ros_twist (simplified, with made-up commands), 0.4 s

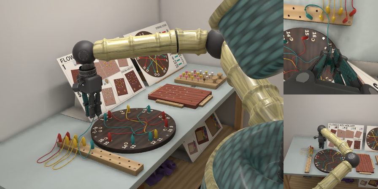R 802 -320 101, -1 0 -100, 98 -18 -1, 11. Camera -7 452 618, 55 -74 -39, -82 -57 -6

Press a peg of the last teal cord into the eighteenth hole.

twist: {linear: {x: 0.003, y: -0.002, z: -0.029}, angular: {x: 0.00, y: 0.00, z: 0.00}}
gripper: {position: 0.000}
